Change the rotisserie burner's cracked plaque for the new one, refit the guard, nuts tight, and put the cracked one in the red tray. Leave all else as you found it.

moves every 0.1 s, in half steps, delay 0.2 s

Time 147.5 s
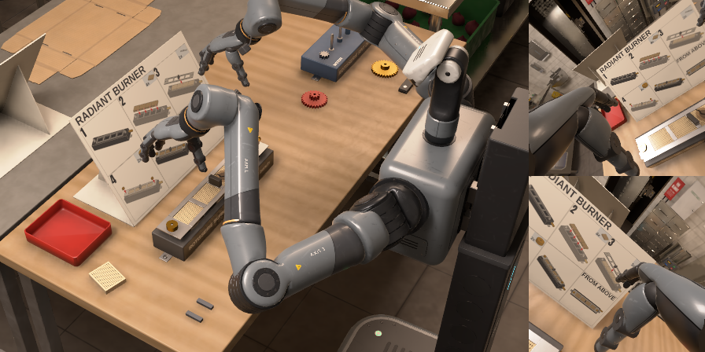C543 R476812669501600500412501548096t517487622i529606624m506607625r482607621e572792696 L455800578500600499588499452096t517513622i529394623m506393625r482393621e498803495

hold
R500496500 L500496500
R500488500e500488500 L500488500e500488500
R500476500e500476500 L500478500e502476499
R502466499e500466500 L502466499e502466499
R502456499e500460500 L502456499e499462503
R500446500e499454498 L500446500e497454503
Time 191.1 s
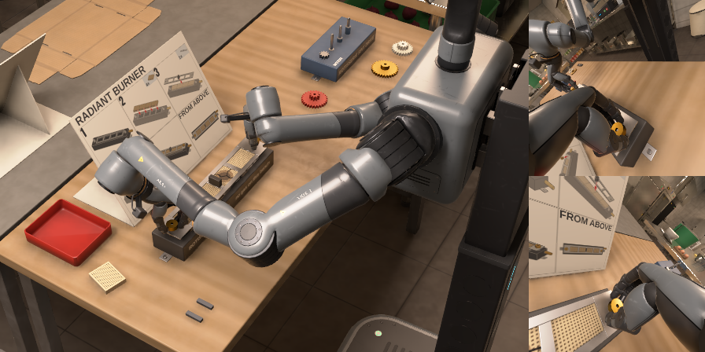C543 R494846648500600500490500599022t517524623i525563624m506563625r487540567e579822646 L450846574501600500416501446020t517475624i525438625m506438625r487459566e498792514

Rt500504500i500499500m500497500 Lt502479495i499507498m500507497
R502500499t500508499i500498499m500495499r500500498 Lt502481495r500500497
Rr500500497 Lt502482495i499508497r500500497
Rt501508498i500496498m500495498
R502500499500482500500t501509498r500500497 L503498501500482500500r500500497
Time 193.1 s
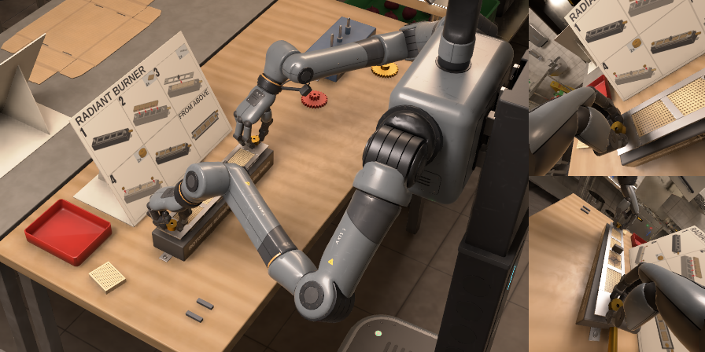C543 R495846647500600501435500424018t517527623i525561624m506563624r486543556e594798692 L449846574500600501597500475018t517472624i525437624m506437624r486458556e530815500

R498496501499404498500 L497498499497404499500
R500496500499404498500 L497498499499404498500
R498496501499406498500 L497498499499408498500
R498496501499412498500 L499498498497414499500
R500496500500424500500 L499498498497424499500e485500594
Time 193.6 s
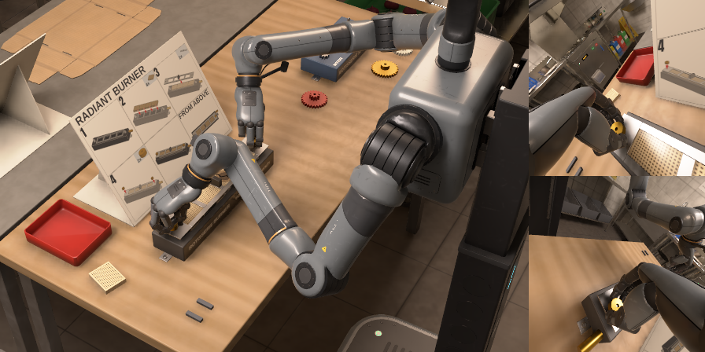C543 R495846647500600500508500400018t518527623i525561624m506562624r486543556e578793688 L449846574499600501585500553018t516472624i525438624m506437624r486458556e529822519

R499496498500454500500 L499498498497452499500
hold
Lt504482495i499507498r500499500
Rt498508498i500496499m500495498
Rt499506499i500497500m500496499 L500498500499502498500t503486497i500506499m500506498
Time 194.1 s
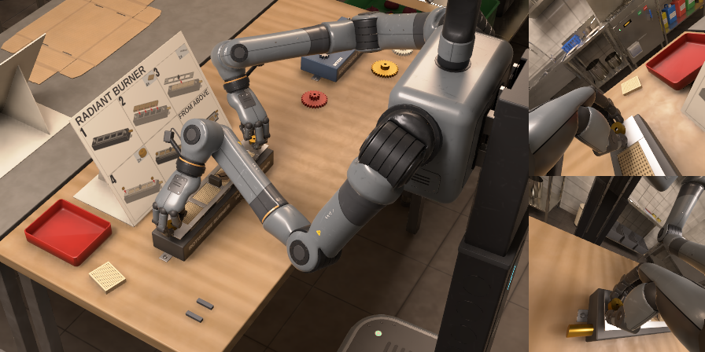C543 R495846648500600500551500414018t518527623i525561624m506562624r486543556e565789682 L449846574498600500553501585018t516472624i525438624m506437625r486458556e527823537

R499496498500508500500t500502500i500499500m500499500 L500498500499510498500t500495499i500502499m500502499r500501500
R499498498500522500500t501500500i500500499m500501500 L500498500499524498500t499501500i500500499m500499500r500501500
R499498498500552500500t500499500i500501500 L500500500499552498500t499501500i500499500
R499498498500580500500t500499500i500502500m500502500 L500500500499580498500t499502500i500498500m500498500
R501500497500590500500t500499500i500502500m500503500 L502500499500592500500t500502499i500497500m500498499
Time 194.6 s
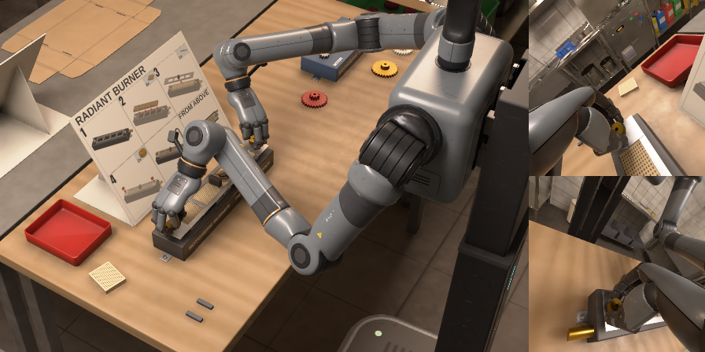C543 R495845647500600500540500408021t518525624i525563624m506563625r486543556e567789683 L448845574499600500564501577021t516474624i525437624m506436625r486458556e527824535

R501500497498592501500t500497500i500503500m500504500 L504500498500594500500t500504499i501494500m500494500r500501502
R501500497498594501500 L504500498500594500500t500502499r500501505
R500500500500594500500 L502500499500594500500r500502506
R500502500501594502500t500501500i500503500m500503500r500498504 L502502499500594500500t501499500r500502506e499460415
R500502500501594502500r500499505 L502502499500594500500r500501505
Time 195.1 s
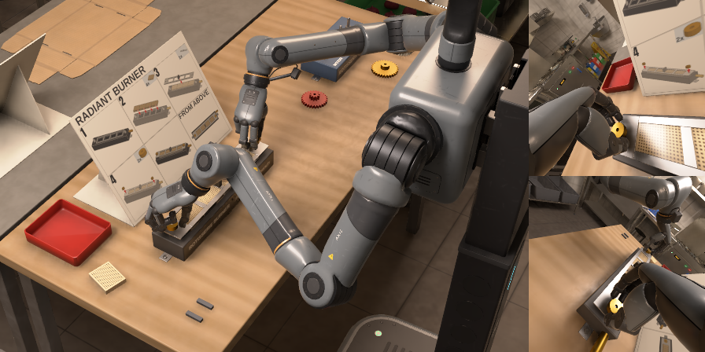C543 R495845647501600500457500410028t517522624i525566624m506567624r486543556e586796690 L449845574499600500600501503031t516478623i526431624m506431625r487459559e532822513

R499500498499592503500i500503500r500499505 L502500499500594500500i500499500r500500504
R499500498499594503500r500499506 L502500499502594499500
R499502498500594500500r500499505 L502500499502594499500
R498502501502594499500t499500500r500499504 L501500497500594500500e451444478
R498502501503594501500r500500502 L499500498500594500500
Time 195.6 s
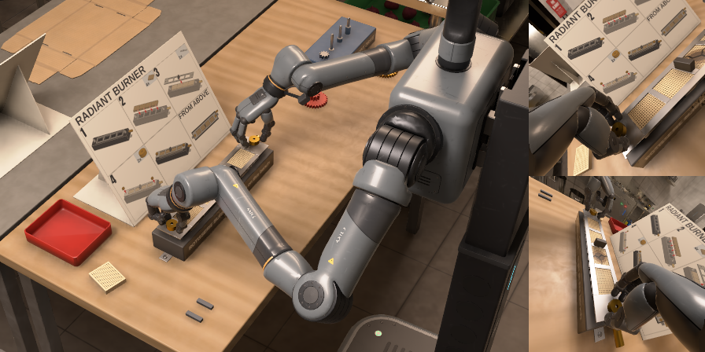C543 R495845646500600499403500474030t517523624i526570625m506570624r487540564e600805688 L449845574499600500567500425031t517477623i526430624m506430625r487460566e528809493

R498502501503594501500 L499500498501594497500
R500502500502594499500 L502500499501594497500
R499502503502594499500 L502500499499594498500
R499502503502594499500 L502500499499594498500
R499502503502594499500e438512425 L502498499499596498500
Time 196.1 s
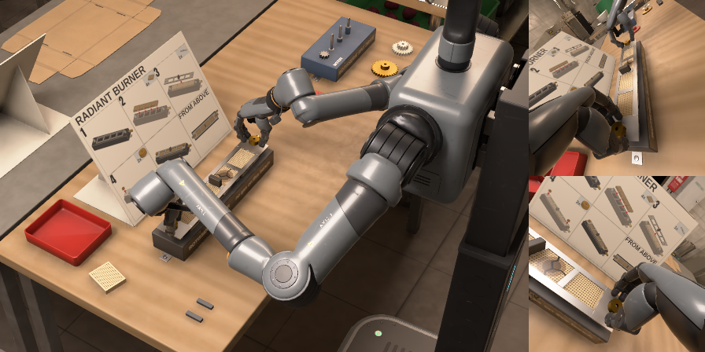C543 R494845647500600499418500558030t517523624i526570625m506570624r487540566e596819670 L450846574499600500486500401031t517477623i526430624m506430625r487460566e514797494

R501502502501594497500 L500498500499596498500
R499500503501588497500e442500414 L501498502499588498500
R500500500501554497500 L501498502499556498500
R504500498503520497500 L502498499499522498500
hold
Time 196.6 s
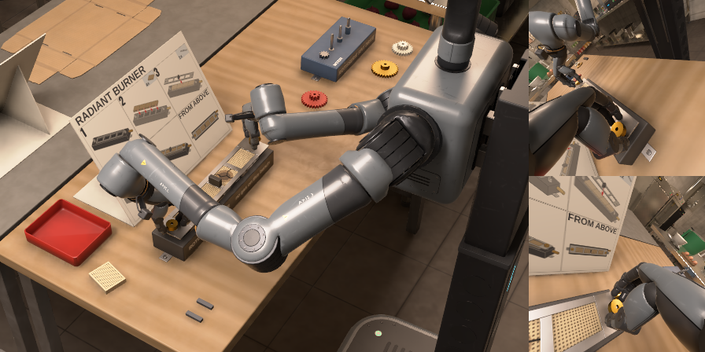C543 R493845648499600499488501599030t517523624i526570625m506570624r487540566e580822647 L449846574500600500417500445031t517477623i526430624m506430625r487460566e498792513

hold
R500500500500500500500
hold
Rt500506500i500495500m500495500 Lt500495500i500504500m500505500
hold
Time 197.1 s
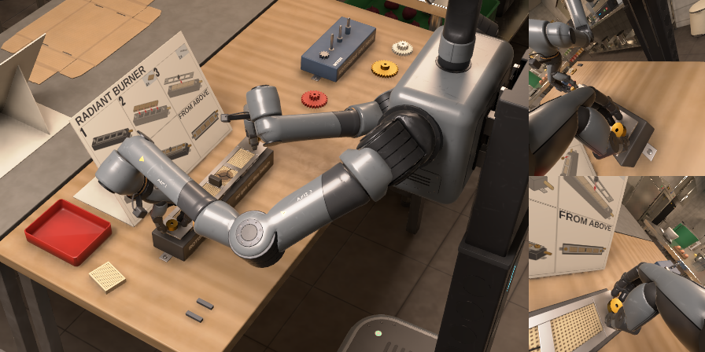C543 R494845648500600500490500600030t517523624i526570625m506570624r487540566e579822646 L450846574500600500416500446031t517477623i526430624m506430625r487460566e498792514

Rm500495500 Lm500505500
Rt500500499i500495500m500495500 Lt500501500i500504500m500505500
Ri500495500m500495500 Li500504500m500505500
Rt500499500m500500499 Li500504500m500505500
Ri500495500m500501500 Li500504500m500500499
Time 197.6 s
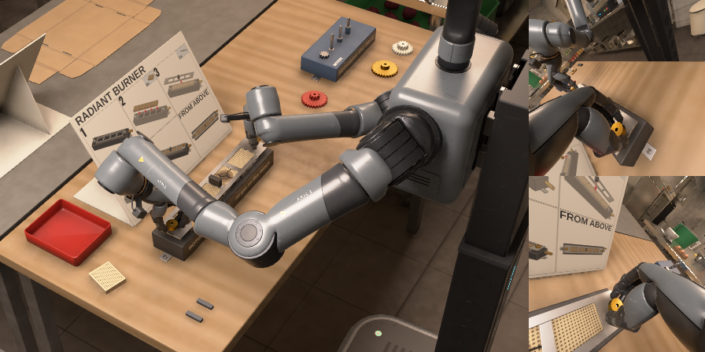C543 R494845647500600500490500600021t517526624i525564625m506564625r487540566e579822646 L450846573501600500416500446023t517475624i525435624m506436625r487460566e498792514

Rt500504499i500499499m500498499 Li500504500
Rt501511498i500497499m500494499r500500498 Li500504500
Rt501510498r500500497 Lt500496500i500501500m500502500
Rt501510498i500495499 Lt500492499i500502499m500504499r500500499
Rt501510498m500494498r500500497 Lt500491498m500504499r500500497
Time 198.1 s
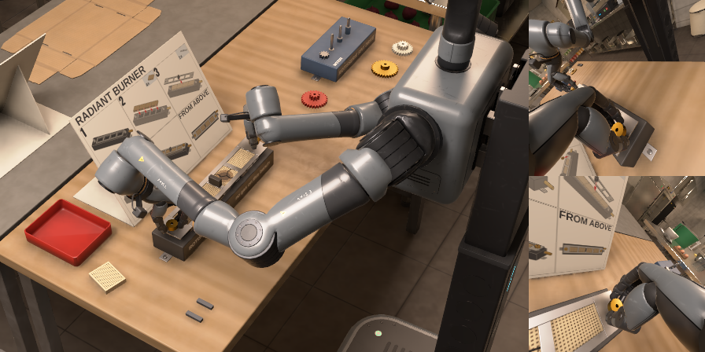C543 R494845648500600500490500600018t517527623i525561625m506563625r487540565e579822646 L450846574501600500416500446021t517476624i525439625m506437624r487460566e498792514

R500500500500478500500t501511497i499494498m500493497r500500497 L500500500500478500500t501491498i500504499m500504499
R501500497500440500500 L501500502500440500500t501490497i500505498m500505498r500500497
R503500497500414500500t501512497r500500497 L501500502500414500500t501489497i500506498m500506497r500500497
R503500497500406500500t500513497i500494498m500493498 L500500500502406499500t501488497i499506498m500507497
R503500497498406501500t500514497i499492498r500501497 L500498500503406501500t501486496i499506498m500507497r500500497
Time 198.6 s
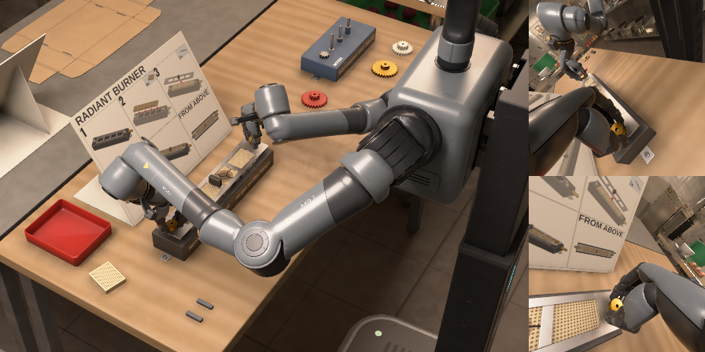C543 R494845647501600500462500592018t517527623i525561625m506562624r487540561e583823651 L450846574500600499435500424019t517473623i525439624m506438624r487460563e501793509

R503500497498404501500t500516496m500491497 L498498501501404502500t502485496i499507498m500508497r500500497
R504500498500404500500r500501498e549470579 L497498499500404500500e560516449
R504500498500404500500i499492497r500501499 L497498499502404499500r500499498
R502500499498404501500r500501499 L497500499501404502500
R502500499497404499500 L498500501501406502500e552544499
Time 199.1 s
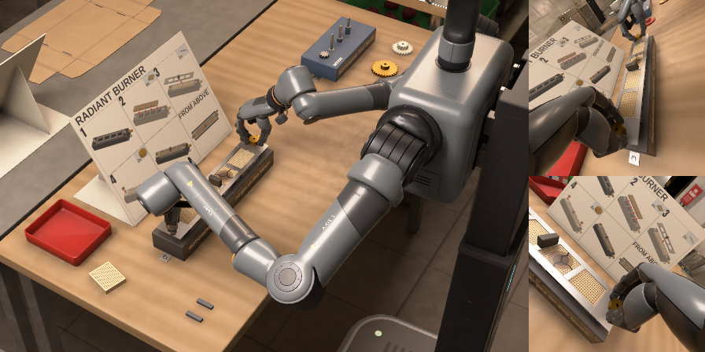C543 R494845646500600501404500528017t517528623i525561625m506563625r487541557e598820670 L450846574501600500518500402018t517473623i525439624m506438624r487460559e516797492

R503500501497404499500 L498500501500406500500t501486497r500499499
R501500502497404499500 L497500499500404500500
R501500502498406501500 L497500499500404500500
R501500502500406500500 L497500499500404500500
R501500502499404498500e435464507 L497500499500404500500
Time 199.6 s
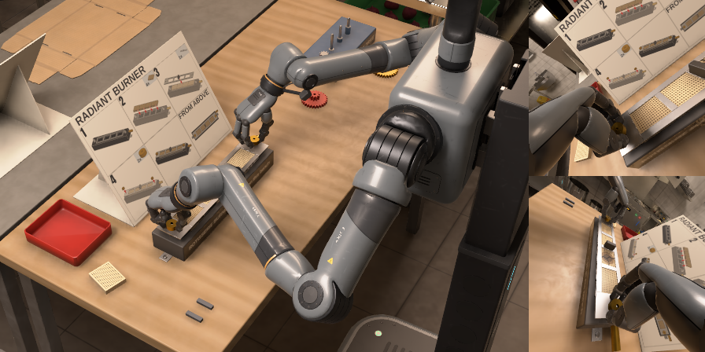C543 R495845646499600501423500436017t517528624i525560624m506562625r487542557e597801690 L449846574500600501592500460018t517473623i525439624m506438624r487458557e530813497

R499500503499404498500 L497500499497404499500
R499500503499404498500 L497500499497404499500
R498500501499404498500 L499500498497404499500
R498500501499404498500 L499500498499404498500
R498500501499404498500 L499500498499406498500
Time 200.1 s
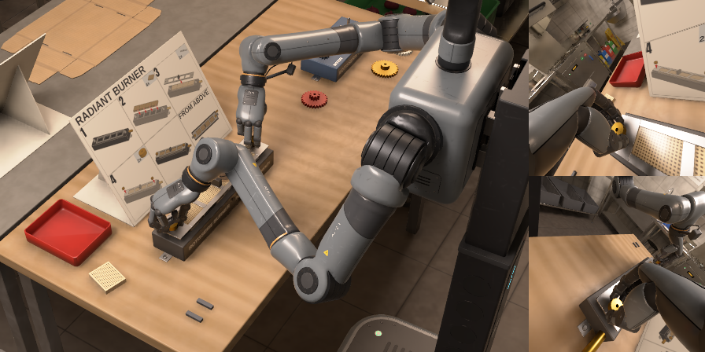C543 R495845647499600500493500400017t517528624i525561624m506562625r487542557e582795690 L449845574500600501592500539018t517473624i525439624m506438624r487458557e529822515

R499500498501426497500 L500500500498428501500
R499500498501462497500 L501500502498464501500e497498547
hold
Lt501488497i500505498m500507497r500499499
Lt501487496i500506498m500508497
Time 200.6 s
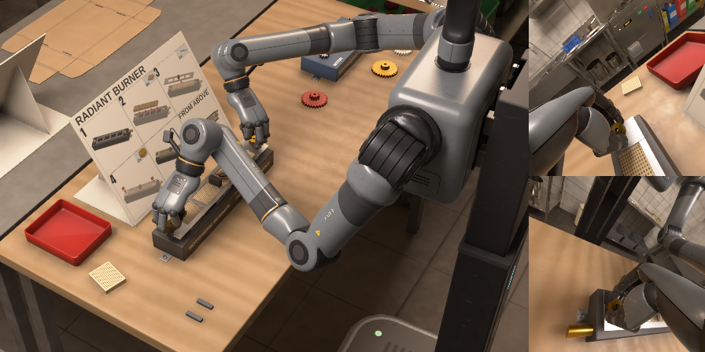C543 R495845648500600499551500414017t517528624i525560624m506562625r487542557e565789682 L448845574499600500553501585018t517473624i525439624m506438624r487458557e527823538

R498500496500506500500t499508498i500496499m500496498 L500500500499508498500t501493498i500503499m500504498
R498500496500514500500t499500500i500499500m500499500 L500500500500516500500t500500501i500501500m500501500r500501501
R498500496500536500500t500499500i500501500m500501500 L500500500500538500500t500501500i500499500m500499500
R498500496500568500500t500499500i500502500m500502500 L500500500500566500500t500501500i500499500m500498500
R499500498500588500500t501499500i500503500m500502500 L502500499500586500500t500502500i500498500m500498500
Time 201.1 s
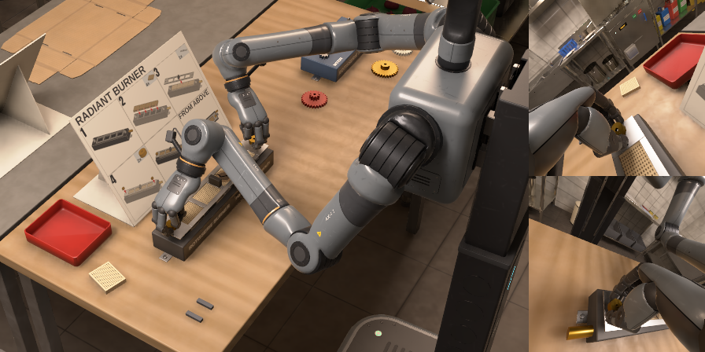C543 R495845647500600500544500410019t517526624i525561625m506562625r487542557e566789682 L448845574499600499560501580020t517474624i525438625m506437625r487458557e527824537

R500498500500592500500t501498500i500503500m500503500 L502500499500592500500t499502500i500497500m500497500e520490399
R499498498500592500500t501496500i501508500m500507500r500499504 L502500499500594500500t499504500i501492500m500494500r500501503
R498500496498594501500t500497500i501507500r500499505 L502500499502594499500t500501500r500501505
R497502499498594501500t499500500i500504500m500504500r500499505 L502498499503594501500i500496500r500502506
R498500501498594501500i500501500r500499505 L502498499503594501500t500498500i500499500r500500506
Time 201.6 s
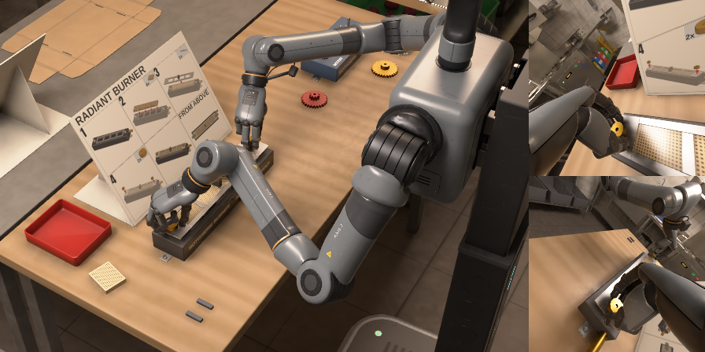C543 R495845647500600500457501410031t518522624i526569625m506569625r487541560e588797691 L449846574500600499600500503031t517478624i526431625m506431624r487459560e532821510

R499500498501594502500r500499505 L502498499503594501500
R499500498501594502500 L500498500502594499500r500500503
R497500499501592502500 L499498498502592499500
R498502501500594500500r500500501 L499498498503592501500
R498502501500594500500 L499498498503594501500
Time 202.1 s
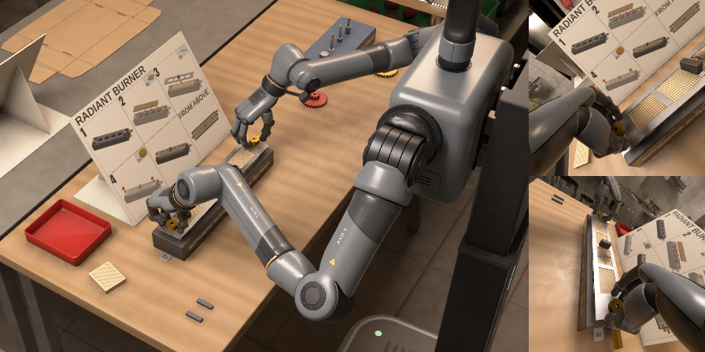C543 R495845646500600500406500466031t517523624i526570625m506570625r487540566e599804689 L450846574500600499572499431030t517476624i526430625m506430624r487460566e529811495

R498500501503594501500 L499498498500594500500
R498500501502594499500 L499498498500592500500
R498502501502594499500 L498498501502594499500
R498502501502594499500 L500498500501594497500
R497502503502596499500e438516425 L500498500499594498500
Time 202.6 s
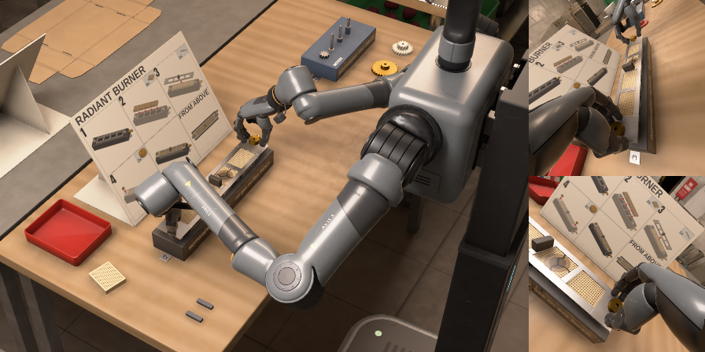C543 R494845647500600499413500550031t517523624i526570625m506570625r487540567e598818672 L450846574499600500495500400030t517476624i526430625m506430624r487460566e515797493

R499502503501596497500 L500498500500594500500
R499500503501594497500 L500498500500594500500
R501500502503572497500e449498426 L500496500499574498500
R502500499503536497500 L501496502499536498500
hold
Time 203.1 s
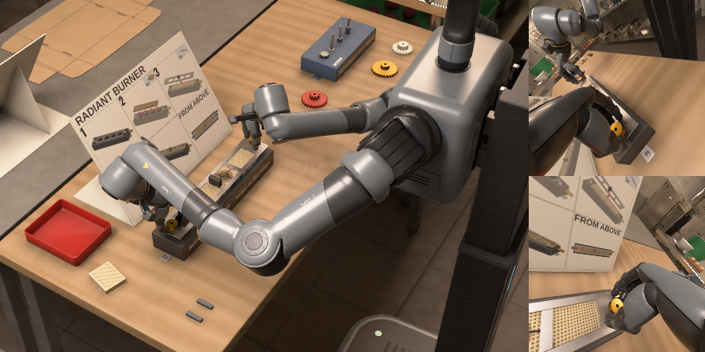C543 R493845648499600499481501598031t517523624i526570625m506570625r487540567e583823651 L450846573500600501421500439030t517476624i526430625m506430624r487460566e500793509

hold
L500498500
hold
Rt500504500i500497500m500496500 Lt500496499i500503500m500503500
Rt500506500i500495500m500494500 Lt500494500i500505500m500505500
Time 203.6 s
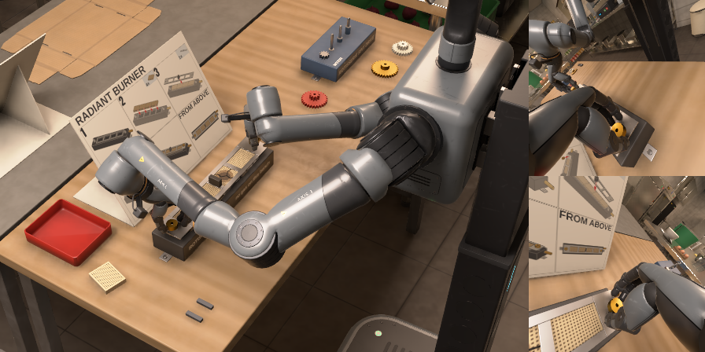C543 R494845647500600500490500599031t517523624i526570625m506570625r487540567e579822646 L450845574500600500416501446030t517477624i526430625m506430624r487460566e498792514

Rt500506500i500495500
Rt500501500i499495500m500494500 Lt501500500i500505500m500505500
Ri500495500m500494500 Lt501501499i500505500m500505500
Ri499495500m500499499 Li500505500m500505500
Rt500506499i500499500m500497499 Li500501500m500505500
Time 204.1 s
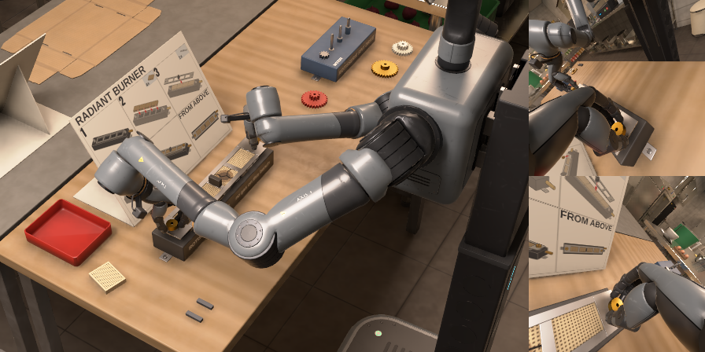C543 R494845647500600500490500599021t517526624i525564625m506564626r487540567e579822646 L450845573500600500416501446022t516475624i525436625m506436625r487460566e498792514

Rt501513497i500497499m500496498r500500498 Lt500492499i500502499m500501499
Rt501515496i500496498m500494498r500500497 Lt501486497i500504498m500503498r500500498
Lt501486497i500505498r500500497
R501498502500494500500i500494498m500493497r500500497 L500500500500494500500m500504498
R500498500500462500500r500500497 L501500502500462500500i500506499m500505498r500500497
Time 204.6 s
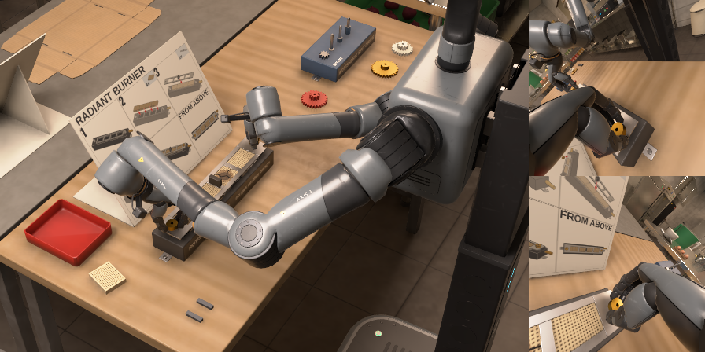C543 R494845647500600500490500599018t516528624i525563625m506563625r487540564e579822646 L450846573500600500416501446019t516473623i525437624m506438625r487460565e498792514

R500498500500426500500t502514496 L501500502500426500500r500500497
R501498497501406502500t502515496i500494498m500492497r500500497 L503500501500406500500
R501498497499404503500t502517496i499493498m500491497e565492581 L500500500500404500500t502487497i499507498m500506498r500500497
R501498497498404501500r500500497 L500500500502404499500t503485496i499508497m500507497
R501498497500404500500t501517495r500501498 L498500501502404499500t503484496r500499497e561516442
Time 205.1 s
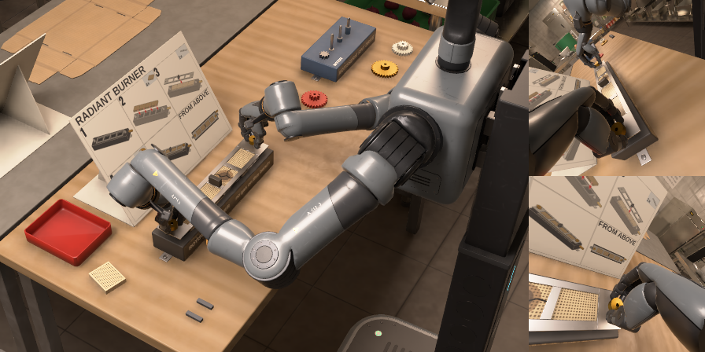C543 R494846647500600501433500574018t517528624i525562624m506563625r487540560e592823660 L450846574500600499465500406019t516473623i525438625m506438624r487460561e508795500

R501498497500404500500r500501498 L498500501501404502500
R501498497498404501500 L498500501501404502500r500499498e556524468
R502498499498402501500 L498500501503404501500
R501498497498402501500t500517495m500491496r500501499 L498500501502406499500e551552510
R499498498498404501500 L498500501500406500500r500499499
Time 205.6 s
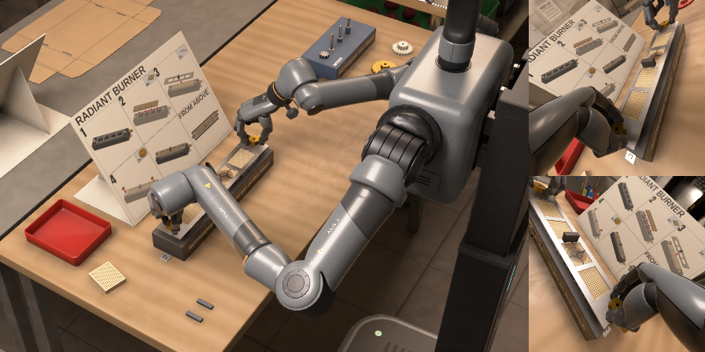C543 R495846647500600501400500493017t517529624i525562624m506563625r487541557e601813680 L449846574500600500551500414018t517473623i525438624m506439624r487459557e523801489

R500498500497406499500 L498500501498404501500
R500498500499406498500 L497500499498402501500
R500498500500406500500e443458515 L497500499500404500500
R500496500500404500500 L497500499498404501500
R500496500499404498500 L497500499498404501500
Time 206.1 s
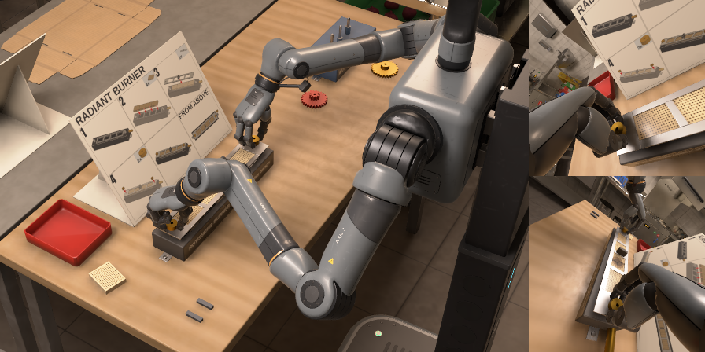C543 R495846647500600501443500418017t517528624i525562624m506562625r487542557e592798691 L449846574501600501599500486018t517473623i525438624m506439624r487458556e530817503

R500498500499402498500 L497500499498404501500
R500498500499404498500 L499500498497404499500
R499496498501406497500 L499500498497404499500e475508601
R499496498502410499500 L499500498497410499500e481502603
R499496498502442499500 L500500500497444499500
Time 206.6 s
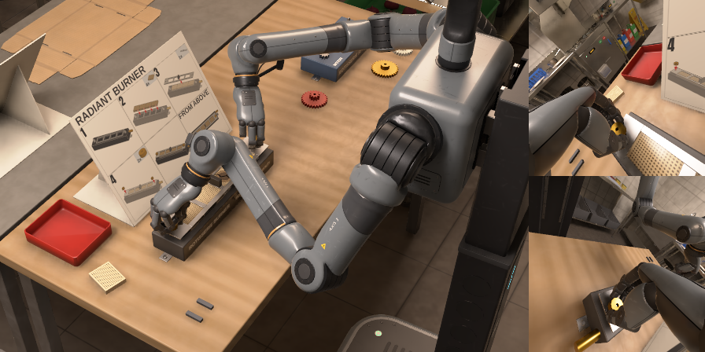C543 R495845647499600499519499402017t517528624i525562624m506562625r487542557e575792687 L449846574500600501579500561018t517473623i525438624m506439624r487458556e529823523

L500500500497478499500
R501496497502496499500
L500500500500500500500
hold
Rt500514496i500494498m500493497r500501500 Lt502487497i499506498m500505498r500499500
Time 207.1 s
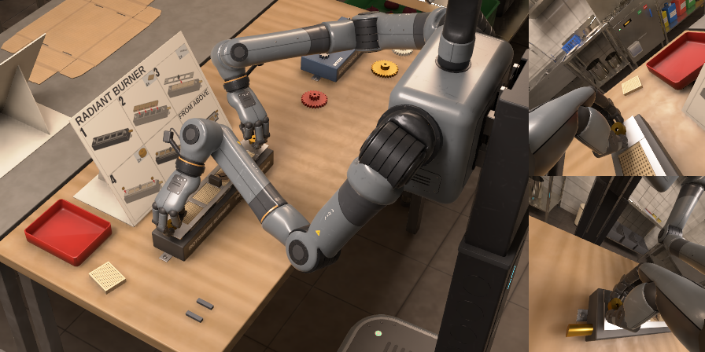C543 R495845648500600499551500414017t517528624i525562624m506562625r487542557e565788682 L449845574499600500553501584018t516473623i525438624m506439624r487458556e526823537

R501498497500508500500t500505499i500498499m500497499 L500500500500510500500t501495499i500502499m500502499
R500498496500522500500t500499500i500501500m500501500r500499500 L500500500500522500500t500501500i500499500m500499500r500501500
R500498496502550499500t500499500r500499500 L500500500500548500500t500501500i500499500m500499500r500501500
R498498496500576500500t500499500i500502500m500502500 L498500501500576500500t500502500i500499500m500498500
R501500497500590500500t500499500i500503500m500503500 L501500502498590501500t500502500i500498500m500498500
R502500499500594500500t501497499i501506500m500507500r500500501 L503498501498594501500t500504500i500496500m500496500
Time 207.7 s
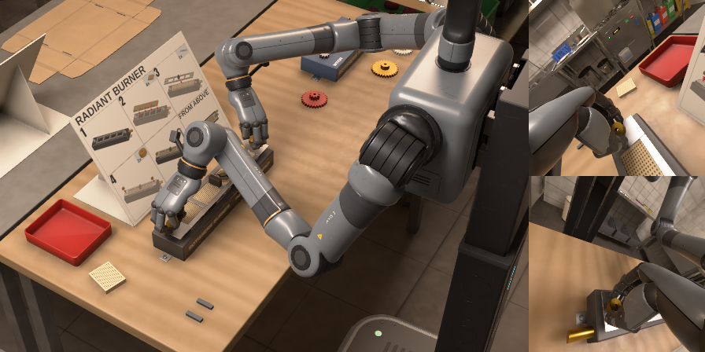C543 R495845647500600500534500406022t517525624i525563624m506563625r487542557e569790684 L448845574499600500568500573022t516475623i525437624m506437624r487458556e528824532

R502500499498594501500r500499505 L504498498500594500500m500497500
R500500500498594501500t501499499 L502500499502592499500t500502500
R498502501500592500500t500501500i500502500r500499505 L502500499503592501500t500499500i500497500m500497500r500501504e504462415
R498502501501594502500r500499505 L500498500503594501500t500498500m500497500r500501505
R499502498501594502500r500499505 L502498499500594500500r500501505
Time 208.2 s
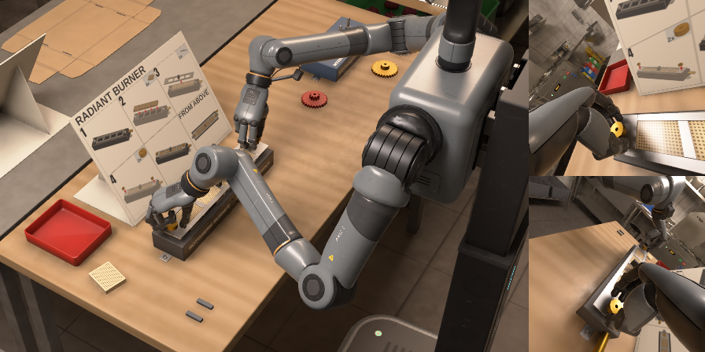C543 R495845647500600500451500413031t517522623i526569624m506570625r487541560e589797691 L449846574500600499600500496029t516479624i525433624m506433624r487458556e532820509

R501502497501594502500 L501500497500594500500r500501506
R499500498501594502500 L501498497502592499500r500500505
R498502501501594502500 L499498498502592499500r500500504
R498502501500594500500 L499498498502594499500e448454497
R499502503502596499500 L499498498502594499500r500500501
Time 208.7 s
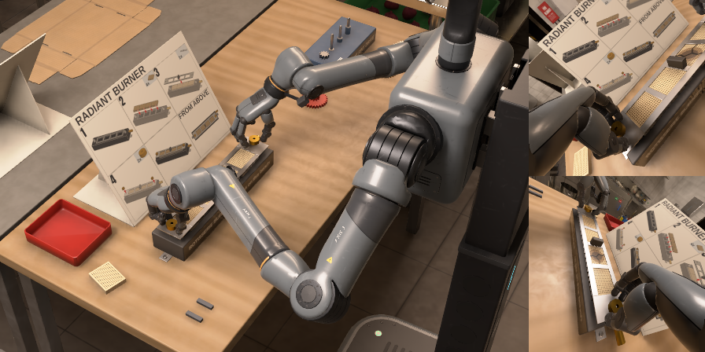C543 R495845646500600500402500481030t517523623i526570624m506570625r487540566e600808685 L450846574500600499561499421030t516477624i526431624m506431624r487460565e526806491

R499502503502596499500 L500498500502594499500
R499502503502594499500 L500498500500594500500
R499502503502594499500 L500498500499594498500
R499502503502594499500 L500498500499594498500
R499502503504594498500 L500498500499594498500
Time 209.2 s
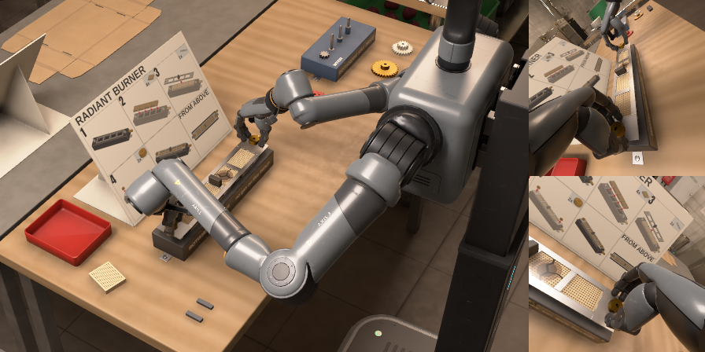C543 R494845647500600499422501563030t517523623i526570624m506570625r487540566e594821666 L450846574499600500478500402030t516477624i526431624m506430624r487460566e511796497

R501500502504590498500 L501498502499590498500
R503500501501560497500e462498434 L500498500499558498500
L500498500499522498500
R504500498502504499500
L503496501498502501500
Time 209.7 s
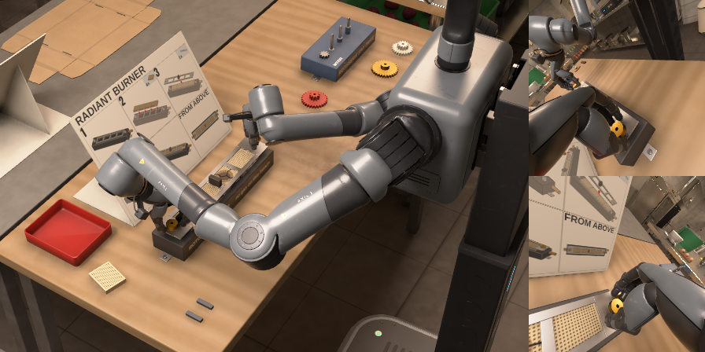C543 R493845648500600499488501599030t517523623i526570624m506570625r487540566e580822646 L449846574500600501417501444030t516477624i526431624m506430624r487460566e498792513

hold
Rt500502500i500498500m500497500 Lt500498500i500501500m500502500
Rt500505500i500496500m500494500 Lt500495500i500504500m500504500
Ri500496500 Lm500504500
Rt500504500i500496500m500494499 Lt500495500i500504500m500504500
